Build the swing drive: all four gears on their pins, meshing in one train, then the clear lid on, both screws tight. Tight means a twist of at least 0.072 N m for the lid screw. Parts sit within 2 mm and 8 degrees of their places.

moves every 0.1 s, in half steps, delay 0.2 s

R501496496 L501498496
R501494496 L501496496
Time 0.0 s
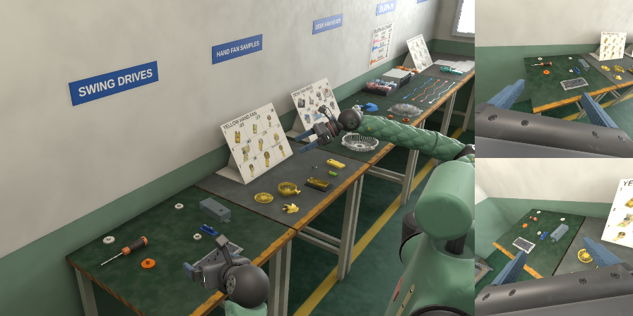C527 R555675630412547495498505600110e723686624 L479676460455539581589510545110e504746329

R501488498e494490504 L501488498e499494504
R501478498e494480504 L503480499e499484504
R503470497e494472504 L503472497e501476503
R503464497e494466504 L501464496e501470503
R501454496e494456504 L501456496e499460502
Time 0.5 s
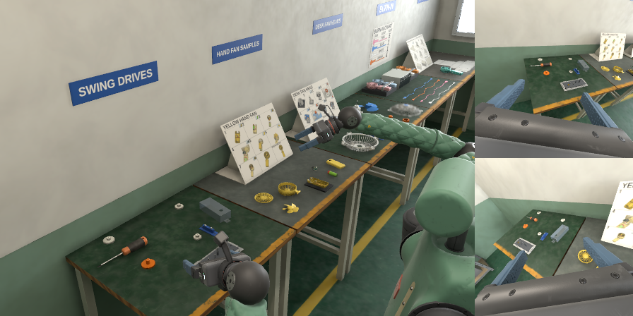C527 R555672630412547495498505600110e723684624 L479674460455539581589510545110e504744330

R501450496e491456505 L501452496e496456505
R501446498e491460507 L501448498e493456508
R501448498e491458507 L501450498e495456507
R501452496e493456506 L501452498e499458504
R503456497e494456504 L503454497e499460502
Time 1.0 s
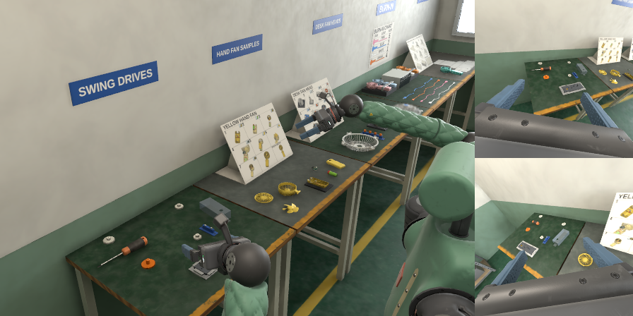C527 R555659630412547495498505600110e723674624 L479661460455539581589510545110e503733330

R503454497e494456504 L503456497e499460502
R501456496e493458506 L501458496e499462504
R501458498e493460506 L501458496e499464504
R501456498e493460506 L501458498e499464504
R501456496e494458504 L501458498e499462502
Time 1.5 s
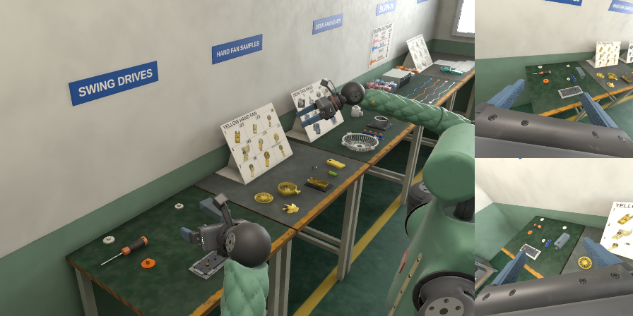C527 R555647630412547495498505600110e723662624 L479649460455539581589510545110e503720330

R501458496e494458504 L501460496e501464503
R503456497e494458504 L503456497e499462504
R503452497e493458506 L503452497e499460504
R501452496e491456505 L501454496e499460504
R501456498e493456506 L501458496e499462502
